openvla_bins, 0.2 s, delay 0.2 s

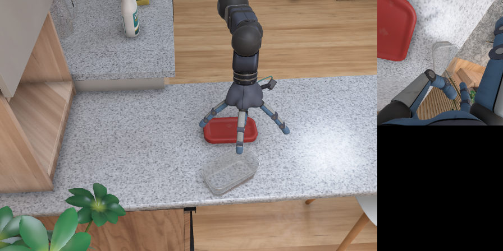R 149 16 939, 5 86 51, -23 50 -83, 43, tips 0 27 97, 113 0 130, 0 86 147, -113 0 130. Base. Camera 842, 0 -66 -75

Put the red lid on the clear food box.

122 115 158 121 109 122 73 128 128 128 128 128 128 128 128 128 128 128 128 128 128 128
